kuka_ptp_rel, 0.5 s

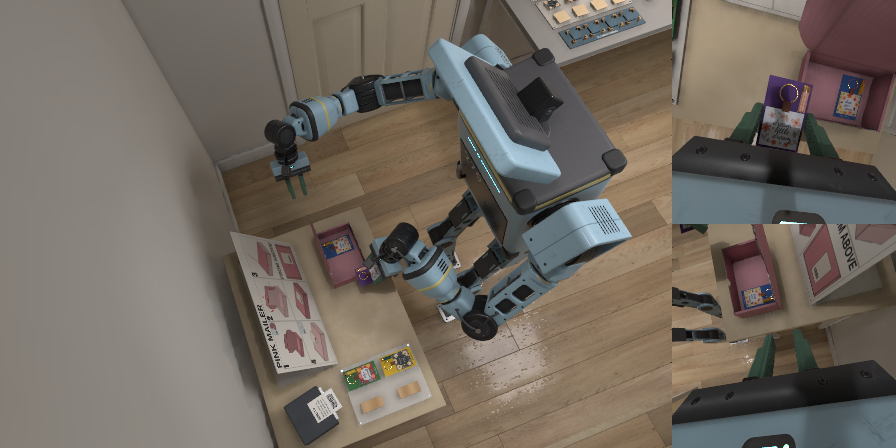R joints 62 35 -36 73 80 -92 -67, 551 -253 177, 2 51 -86, 100 -2 1, 26. L joints 44 13 -53 112 16 -106 57, 425 54 119, 39 1 -92, -1 -100 -1, 57. Torso joints 499. Base. Camera 615 459 1576, -9 -38 -92, -93 35 -5

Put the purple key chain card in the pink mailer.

R: PTP_REL {A1 0.01, A2 0.04, A3 0.00, A4 0.35, A5 -0.03, A6 -0.03, A7 0.28}
L: PTP_REL {A1 5.47, A2 -11.93, A3 -3.75, A4 -24.53, A5 -2.89, A6 12.06, A7 0.02}
L: GRIP(50.7)
